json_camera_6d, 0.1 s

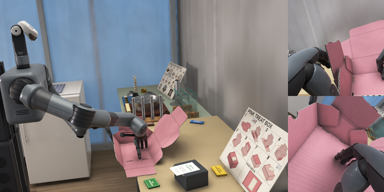R -23 303 1718, 8 95 31, 3 -31 95, 96, tips 15 -12 121, 29 104 124, 6 104 125, -18 105 121. L -145 214 1856, 70 71 9, -65 69 -32, 96, tips 15 12 122, 29 -106 123, 6 -105 124, -18 -105 121. Base. Camera 1562, -6 -96 -28
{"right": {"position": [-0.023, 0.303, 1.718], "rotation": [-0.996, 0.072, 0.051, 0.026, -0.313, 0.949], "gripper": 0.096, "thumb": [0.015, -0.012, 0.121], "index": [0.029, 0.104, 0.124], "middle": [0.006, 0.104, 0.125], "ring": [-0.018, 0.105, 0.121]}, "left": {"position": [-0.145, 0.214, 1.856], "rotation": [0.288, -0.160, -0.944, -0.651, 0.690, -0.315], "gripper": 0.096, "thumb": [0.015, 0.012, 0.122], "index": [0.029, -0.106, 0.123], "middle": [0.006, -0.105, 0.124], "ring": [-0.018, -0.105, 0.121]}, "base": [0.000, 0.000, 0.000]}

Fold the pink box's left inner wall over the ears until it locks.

{"right": {"position": [-0.024, 0.316, 1.720], "rotation": [-0.997, 0.060, 0.042, 0.021, -0.304, 0.953], "gripper": 0.085, "thumb": [0.015, -0.006, 0.122], "index": [0.029, 0.104, 0.124], "middle": [0.006, 0.098, 0.127], "ring": [-0.018, 0.105, 0.121]}, "left": {"position": [-0.118, 0.203, 1.837], "rotation": [0.331, -0.157, -0.930, -0.668, 0.658, -0.349], "gripper": 0.096, "thumb": [0.018, 0.011, 0.122], "index": [0.029, -0.107, 0.123], "middle": [0.006, -0.106, 0.124], "ring": [-0.018, -0.106, 0.121]}, "base": [0.000, 0.000, 0.000]}
